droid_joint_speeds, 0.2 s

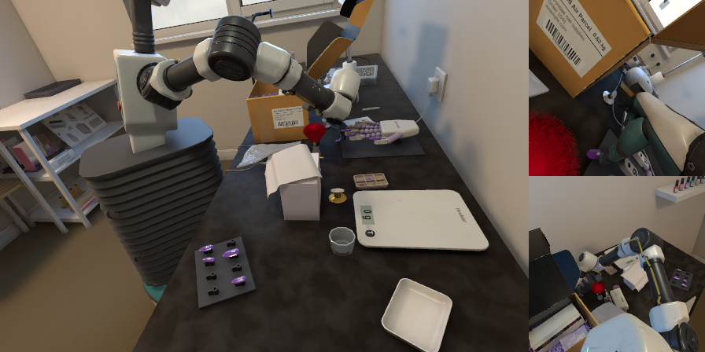R joints -27 119 88 9 41 56, 561 -372 781, 24 6 -97, 38 91 15, 62, tips 15 -6 125, 15 100 126, 6 44 74, -10 40 66, -21 39 60. Torso joints 137. Base. Camera -5 -1057 1195, 31 78 -55, 87 -46 -16

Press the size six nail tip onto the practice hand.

[0.00, 0.03, -0.03, -0.06, 0.03, 0.30, 0.36, 0.000, 0.000, 0.000, 0.000, 0.000, 0.000, 0.000, 0.000, 0.000, 0.000, 0.000, 0.000, 0.000, 0.000, 0.000, 0.000, 0.000, 0.000, 0.00]
